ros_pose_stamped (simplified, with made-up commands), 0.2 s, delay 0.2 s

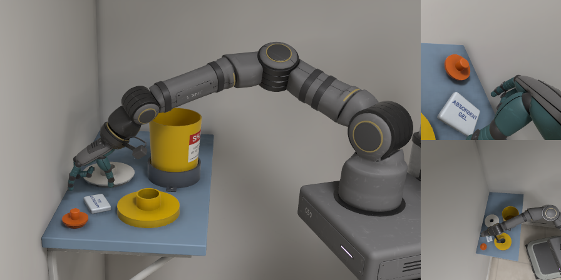R 614 -228 47, -2 -19 -98, 100 -10 0, 50, tips 13 -3 104, 13 82 105, 5 37 63. Base. Camera 776 941 652, -32 -86 -39, -94 33 4
pose: {position: {x: 0.6138, y: -0.2279, z: 0.0465}, orientation: {x: 0.738, y: 0.668, z: -0.072, w: 0.065}}
gripper: {position: 0.0501}
thumb: {thumb_x: 0.0126, thumb_y: -0.0032, thumb_z: 0.1045}
index: {index_x: 0.0126, index_y: 0.0822, index_z: 0.1051}
middle: {middle_x: 0.0050, middle_y: 0.0368, middle_z: 0.0626}
base: {forward: 0.0000, left: 0.0000, turn_left: 0.000}

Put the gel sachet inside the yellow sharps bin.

pose: {position: {x: 0.6043, y: -0.2132, z: 0.0382}, orientation: {x: 0.737, y: 0.669, z: -0.072, w: 0.064}}
gripper: {position: 0.0497}
thumb: {thumb_x: 0.0125, thumb_y: -0.0031, thumb_z: 0.1045}
index: {index_x: 0.0127, index_y: 0.0819, index_z: 0.1049}
middle: {middle_x: 0.0050, middle_y: 0.0372, middle_z: 0.0622}
